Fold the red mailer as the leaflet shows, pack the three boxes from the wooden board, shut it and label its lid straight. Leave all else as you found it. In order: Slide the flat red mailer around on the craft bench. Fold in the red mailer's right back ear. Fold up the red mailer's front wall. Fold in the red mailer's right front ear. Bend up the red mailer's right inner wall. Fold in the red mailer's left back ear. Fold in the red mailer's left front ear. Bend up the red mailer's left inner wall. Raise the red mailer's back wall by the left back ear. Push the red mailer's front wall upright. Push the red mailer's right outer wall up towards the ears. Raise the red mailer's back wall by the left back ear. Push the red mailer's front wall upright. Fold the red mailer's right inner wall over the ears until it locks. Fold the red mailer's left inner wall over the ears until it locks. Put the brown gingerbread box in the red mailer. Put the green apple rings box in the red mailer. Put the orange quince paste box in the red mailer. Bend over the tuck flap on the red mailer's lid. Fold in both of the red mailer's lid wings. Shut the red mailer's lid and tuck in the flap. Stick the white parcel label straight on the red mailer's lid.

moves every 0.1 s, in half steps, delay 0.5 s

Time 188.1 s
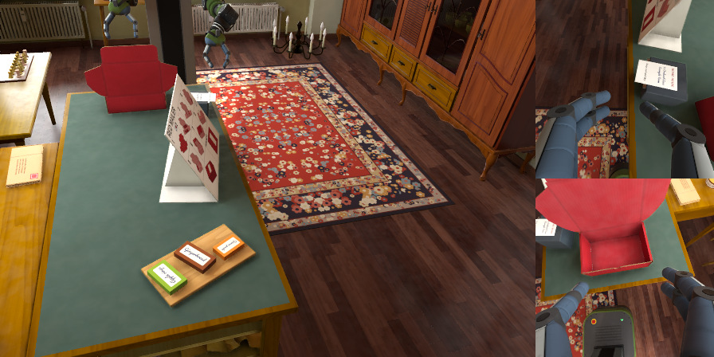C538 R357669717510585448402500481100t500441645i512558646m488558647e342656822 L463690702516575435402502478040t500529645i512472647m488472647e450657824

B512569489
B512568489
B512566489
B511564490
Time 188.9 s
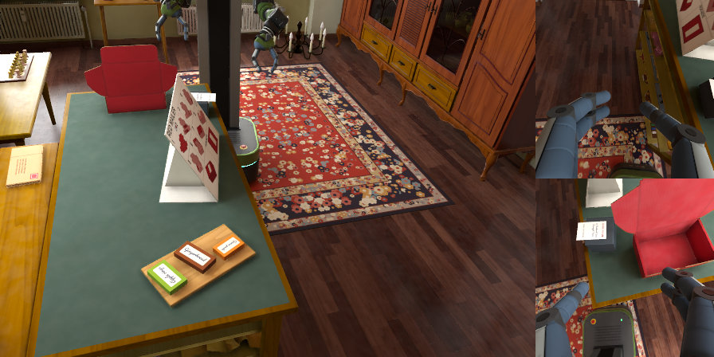C538 R411669719507585447401500488100t500441645i512558646m488558647e404656825 L516691697512575435401502485040t500529645i512472647m488472647e511657821

B507543493
B506538494
B505533495
B504527496
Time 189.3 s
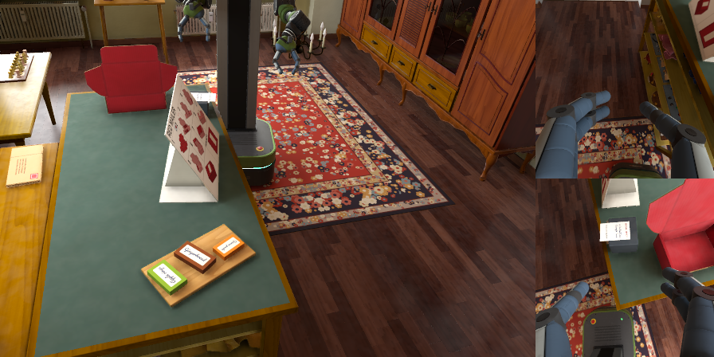C538 R434669719505585447400500490100t500441645i512558646m488558647e430656825 L539691694510575434401502488040t500529645i512472647m488472647e537657818

B503521497
B502514498
B502508499
hold
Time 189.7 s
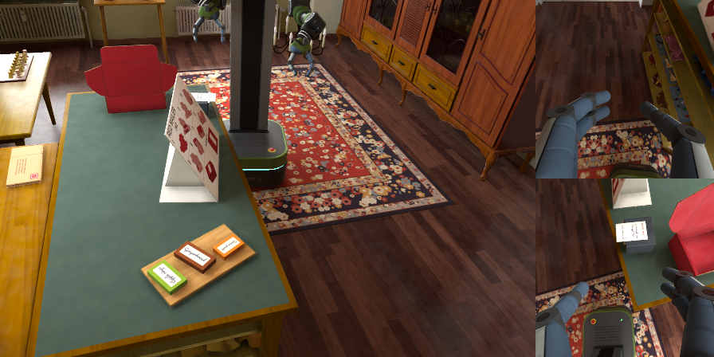C538 R452669718504585447400500492100t500441645i512558646m488558647e451656825 L555691691508575434401502490040t500529645i512472647m488472647e558657815

hold
hold
hold
hold
